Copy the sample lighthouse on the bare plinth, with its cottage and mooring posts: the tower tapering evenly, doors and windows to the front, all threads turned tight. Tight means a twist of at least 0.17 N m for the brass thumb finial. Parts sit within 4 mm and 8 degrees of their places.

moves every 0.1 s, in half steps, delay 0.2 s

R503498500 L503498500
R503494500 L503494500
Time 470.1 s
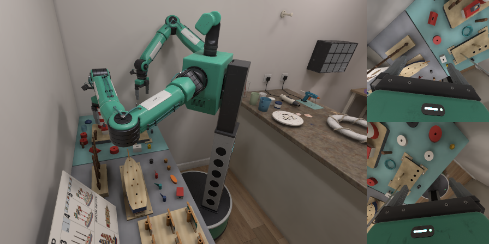C530 R439640574500600500539500592110e487526629 L413629470500600500538500593110e459592392

R504486501e497492500 L504486501e497492503
R503474503e497478500 L503472503e497478503
R503462503e497466500 L503460503e497464503
R503452500e499460501 L504450501e496462504
R503442500e503456503 L503442500e496460504
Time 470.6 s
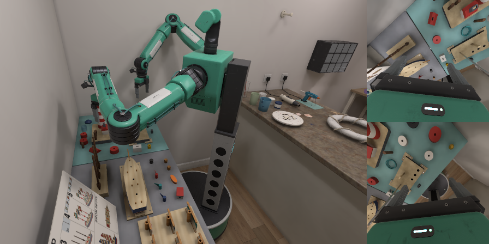C530 R439637574500600500539500592110e487523629 L413625470501600500538500593110e459590392

R501450501e500458503 L503450500e496460504
R503454503e497460500 L501454501e497460503
R504456501e496460499 L503456503e497460503
R504454501e497460500 L503454503e497458503
R504456501e497460500 L504454501e497458503
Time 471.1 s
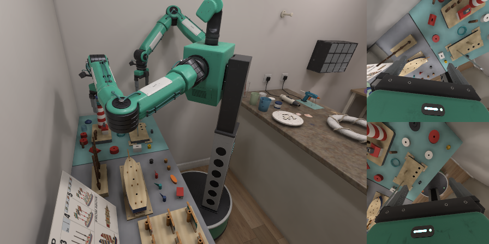C530 R439624574500600500539500592110e488512629 L413612470501600500538500593110e459578392

R503454503e497460500 L504454501e497458503
R501456501e496460499 L504454501e497460503
R503454500e497460500 L503452500e497458503
R504456501e497460500 L503454500e497460503
R504452501e499458501 L503452500e497460503
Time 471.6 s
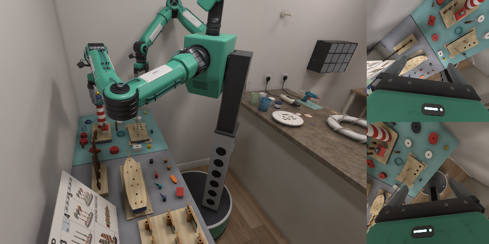C530 R439612574500600500539500592110e488500629 L414600470501600500538500593110e459566392

R503452503e497458500 L504452501e497458503
R503452500e497458500 L503452503e497458503
R503458500e494462497 L503458503e497458503
R503468500e491466498 L504468501e499460501
R503480503e491480498 L503480500e500474500
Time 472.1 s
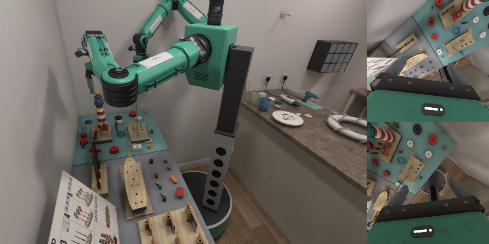C530 R439600574500600500539500592110e488488629 L413589470501600500538500593110e459555392

hold
hold
hold
hold
hold
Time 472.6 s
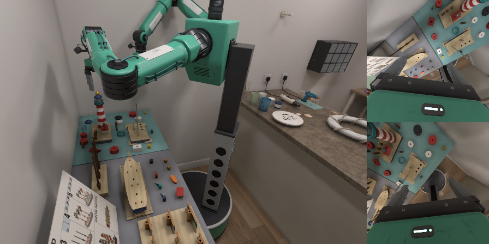C530 R439597574500600500539500592110e487483629 L413586470501600500538500593110e459549392

B500500501
L504496501 B499501506
B499501513
B498502521
B497502529
B496503537
B495504544
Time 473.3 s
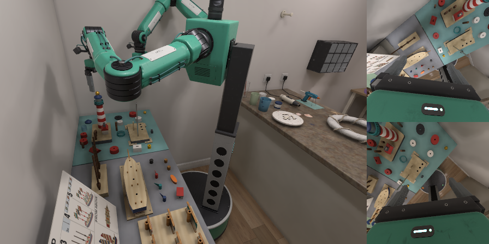C530 R438597570500600500536500593110e484483626 L416585465501600500535500594110e464549388

R504498501 B494505551
B494505557
B494505563
B493506569
B492506574
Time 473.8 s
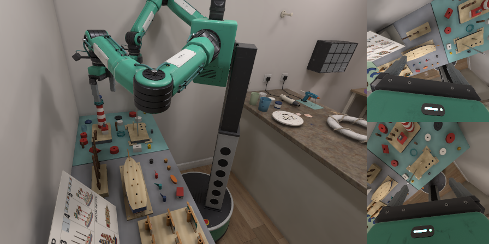C530 R434597547500600500520500598110e470483610 L429585439501600500519500598110e490548372

B491507578
B491507581
B491507583
B490507586
B490507586
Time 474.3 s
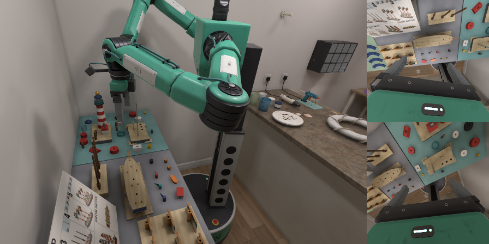C530 R435597509500600500493500600110e453483579 L459585404500600501492499600110e536548356

B490507588
B491507587
B491507586
B491507584
B491507581
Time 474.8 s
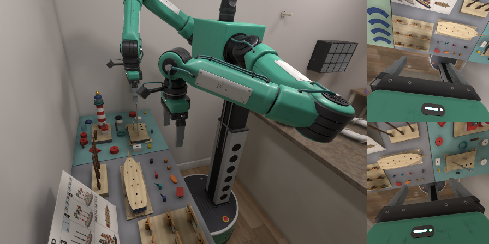C530 R450597468500600500463500593110e445483540 L505585376500600501461499592110e593549353

B491507578
B492506574
B492506570
B493505564
B494505559
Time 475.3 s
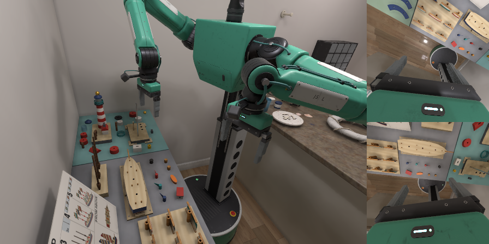C530 R474597435500600500438500578110e448483503 L554585363500600501436499577110e644549366

B495504552
B495504545
B496503538
B497503530
B498502523
